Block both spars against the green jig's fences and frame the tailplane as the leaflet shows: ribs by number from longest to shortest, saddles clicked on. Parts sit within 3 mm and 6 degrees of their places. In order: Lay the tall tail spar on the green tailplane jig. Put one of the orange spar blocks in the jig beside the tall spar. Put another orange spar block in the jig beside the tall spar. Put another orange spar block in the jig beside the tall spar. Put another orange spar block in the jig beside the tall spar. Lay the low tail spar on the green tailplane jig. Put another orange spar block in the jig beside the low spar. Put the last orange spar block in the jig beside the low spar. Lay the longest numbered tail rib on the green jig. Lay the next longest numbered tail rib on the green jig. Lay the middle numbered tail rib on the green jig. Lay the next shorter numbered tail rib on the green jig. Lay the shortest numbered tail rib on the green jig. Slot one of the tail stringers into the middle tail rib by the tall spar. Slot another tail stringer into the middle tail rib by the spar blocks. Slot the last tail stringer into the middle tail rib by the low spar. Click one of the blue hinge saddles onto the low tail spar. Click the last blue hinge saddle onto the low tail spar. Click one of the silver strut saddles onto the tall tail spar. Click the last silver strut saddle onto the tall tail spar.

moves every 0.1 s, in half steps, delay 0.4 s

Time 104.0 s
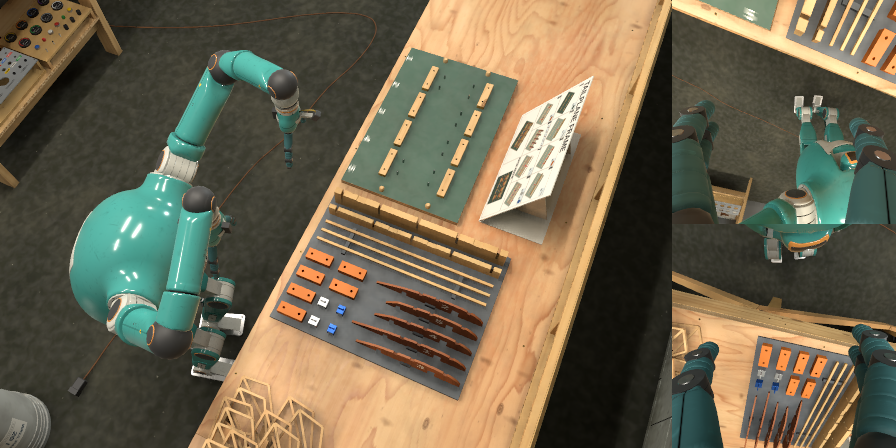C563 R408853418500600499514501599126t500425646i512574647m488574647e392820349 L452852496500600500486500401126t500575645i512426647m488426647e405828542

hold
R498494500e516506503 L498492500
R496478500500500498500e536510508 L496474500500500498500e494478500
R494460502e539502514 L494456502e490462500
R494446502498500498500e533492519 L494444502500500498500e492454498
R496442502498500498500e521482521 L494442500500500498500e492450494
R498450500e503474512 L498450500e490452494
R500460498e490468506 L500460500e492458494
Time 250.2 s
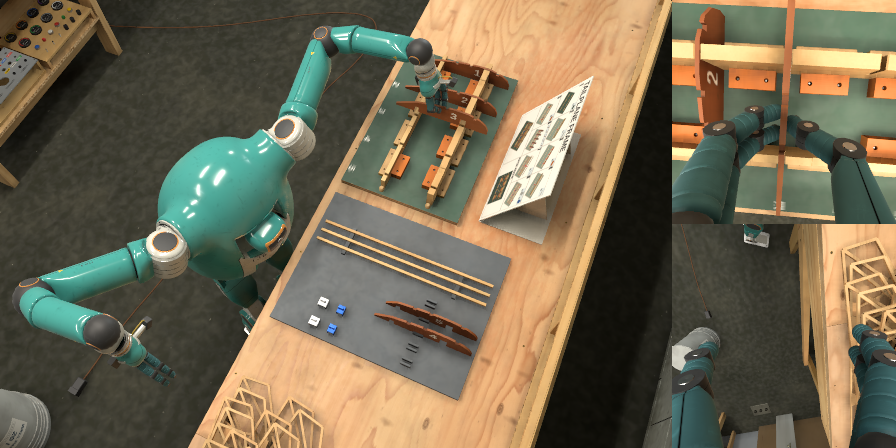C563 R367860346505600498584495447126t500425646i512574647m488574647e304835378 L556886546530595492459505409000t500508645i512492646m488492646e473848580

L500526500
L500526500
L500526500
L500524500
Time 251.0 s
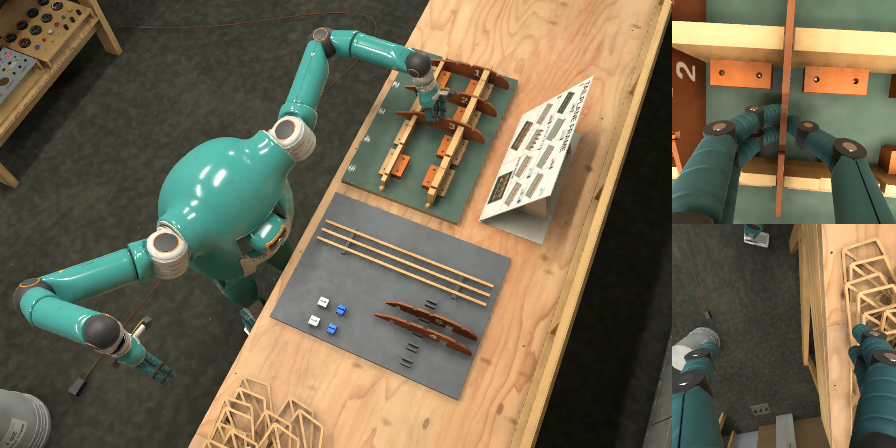C563 R366860346505600498584495447126t500425646i512574647m488574647e304835378 L556899546530595492459505409000t500508644i512492646m488492646e471850580

hold
Lt500482491i500516493m500515493
Lt500494497i500506498m500505498
L500502500t500501500i500499500m500499500
L502500500t500502500i500498500m500498500
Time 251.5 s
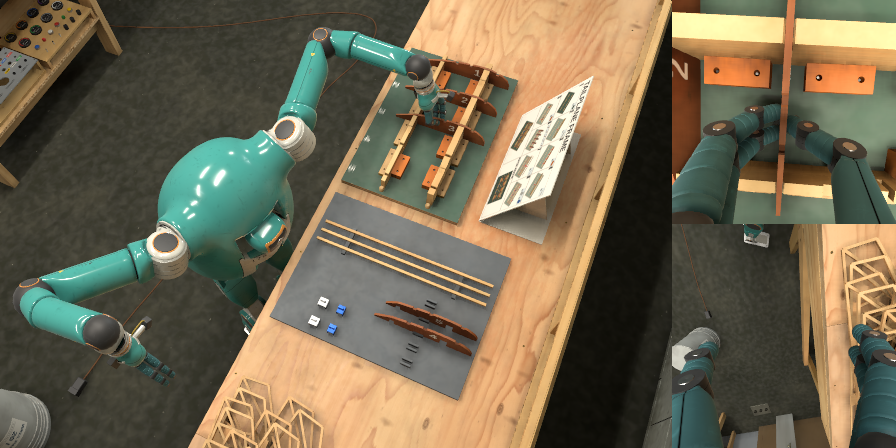C563 R366860346505600499584495447126t500425646i512574647m488574647e304835378 L556901546530595492459505409000t500509645i512492646m488491646e471850581

L502498500t500503500i500497500m500497500
L500484500t500503500i500496500m500496500
L498470496t500503500e502502500
L497462480i500497500e508500498
L496458460t500502500m500498500
L491468434500500500500t500502500
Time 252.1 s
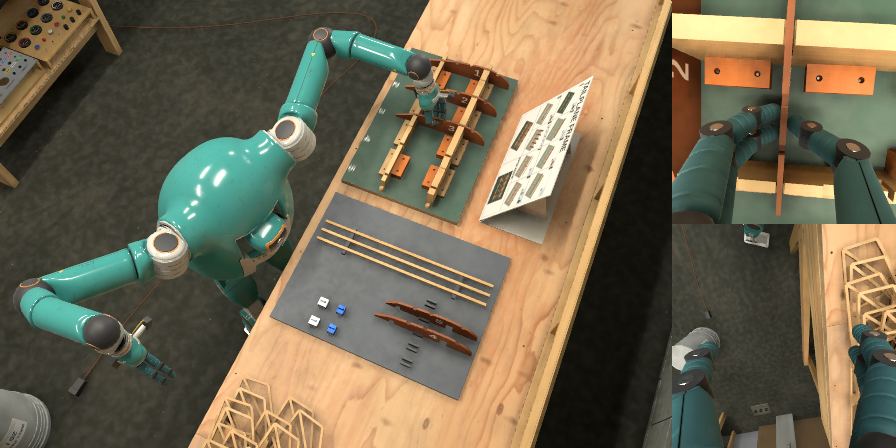C563 R367860346505600498584495447126t500425646i512574647m488574647e304835378 L557901546530595492459505409006t500512645i512489646m488489646e471850580

L488480411i500499500
L486488399e545486482
L484494397e551486476
L486498395e555482470
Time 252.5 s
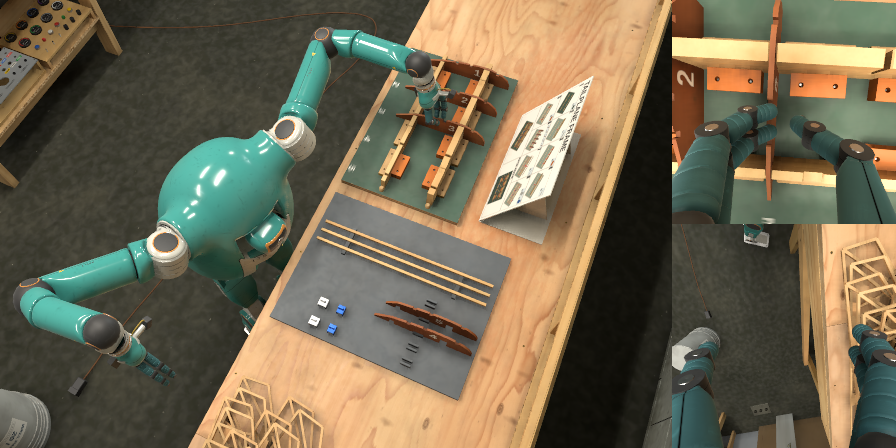C563 R366860346505600498584495447126t500425646i512574647m488574647e304835378 L556894541530595492459505409012t500514645i512486647m488486646e473849580

L485500393e562480463
L485498391
L485500393
L485502393500500500500
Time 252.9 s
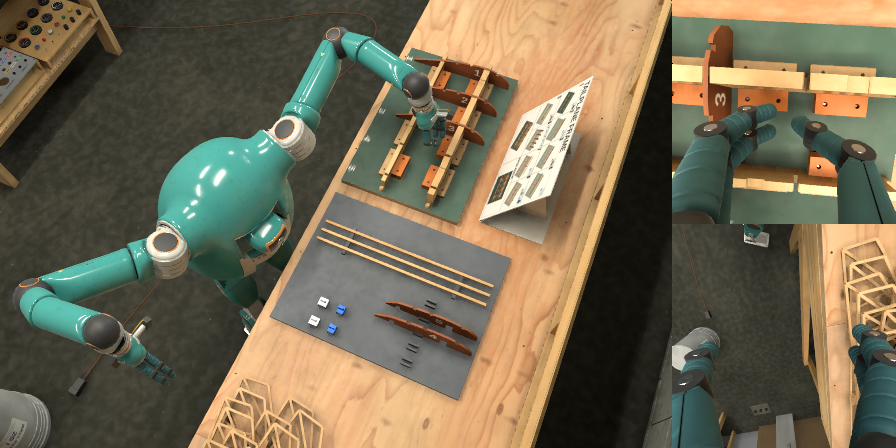C563 R367860346505600498584495447126t500425646i512574647m488574647e304835378 L553890518531595492459505409014t500516645i512485647m488485646e482846576

L487500393
L487500391
L485500393
L485500393
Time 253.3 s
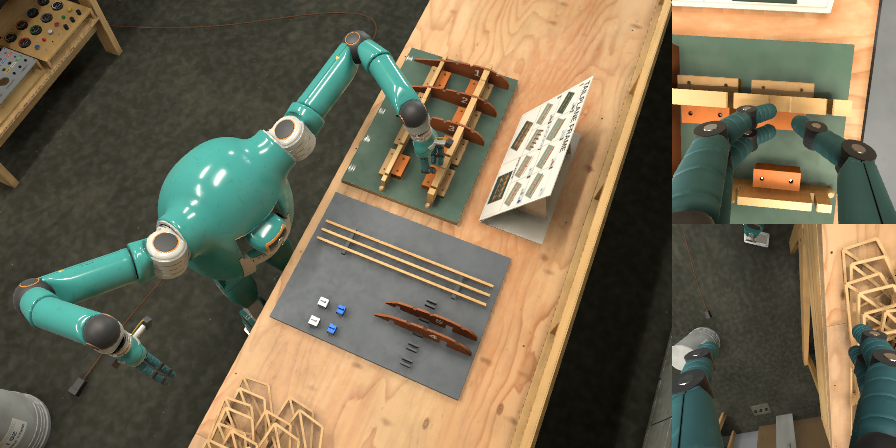C563 R366860346505600498584495447126t500425646i512574647m488574647e304835378 L550890494531595492459505409014t500516645i512485647m488485646e496841566

L485500393e548476404
L485500393e542478402
L485498393e536482399
L485500393
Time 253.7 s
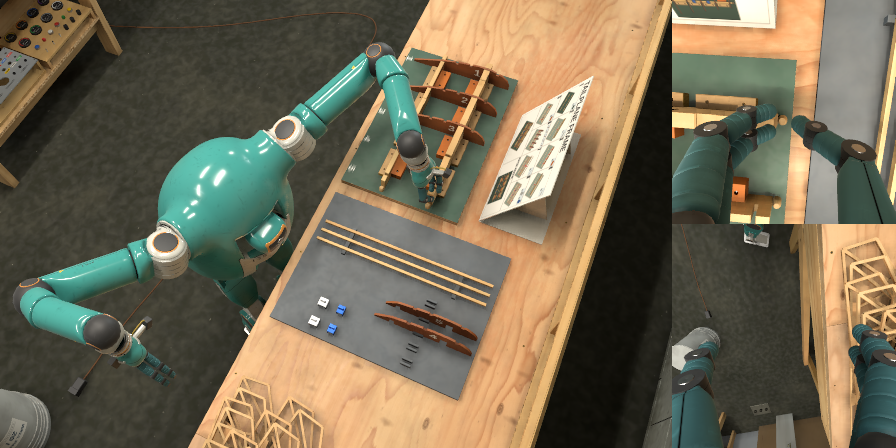C563 R367860346505600498584495447126t500425646i512574647m488574647e304835378 L547890470531595492460506409014t500516645i512485647m488485646e511836550

L485498393
L484502395500500500500
L484500395
L485500393
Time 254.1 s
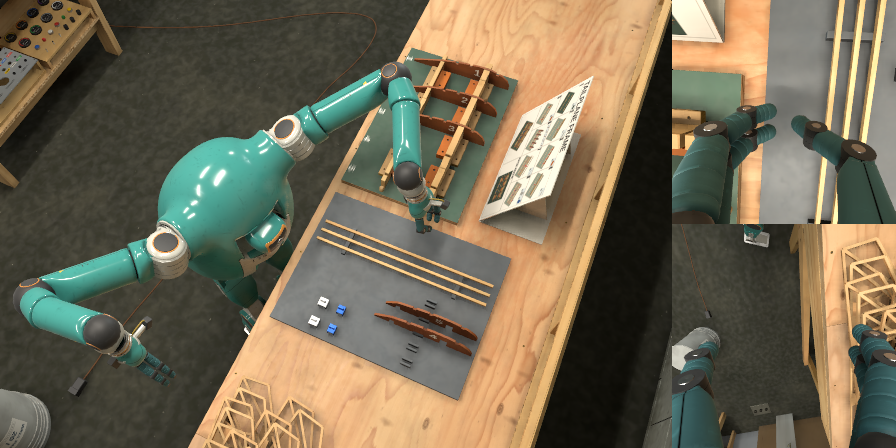C563 R366860346505600498584495447126t500425646i512574647m488574647e304835378 L544890447531595493460506409014t500516645i512485647m488485646e521831528

L485498393e490496395
L486500397e484498397
L486500399e478502401
L486504403500500500500e474512405
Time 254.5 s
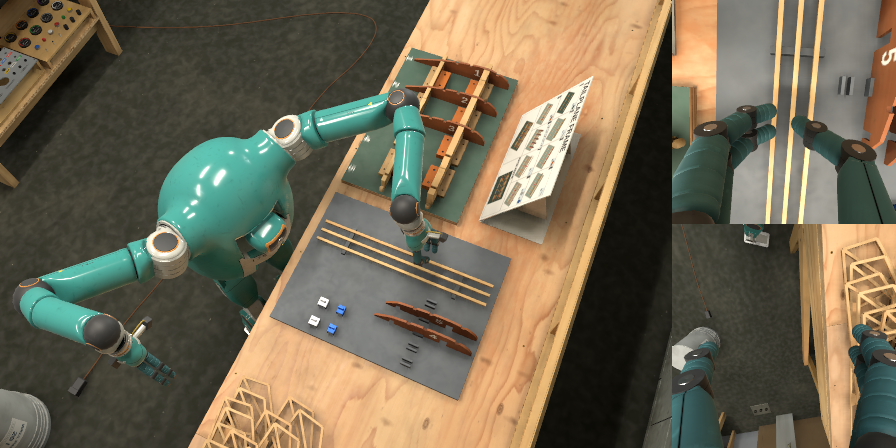C563 R367860346505600498585495447126t500425646i512574647m488574647e304835378 L541890423531595493460506409014t500516645i512485647m488485646e525830505

L486502407
L488514415
L489518423
L491520438
